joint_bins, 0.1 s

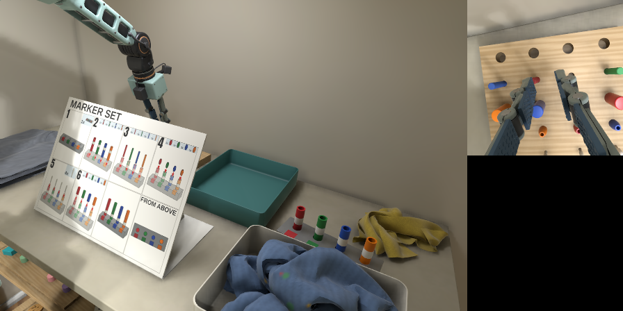R joints -28 57 -22 68 20 39 1, 727 177 126, 34 1 -94, 7 -100 1, 30. Torso joints 395. Base. Camera -10 -490 494, 80 41 -44, 48 -87 6

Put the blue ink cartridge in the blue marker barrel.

124 134 128 117 127 133 134 56 128 128 128 128
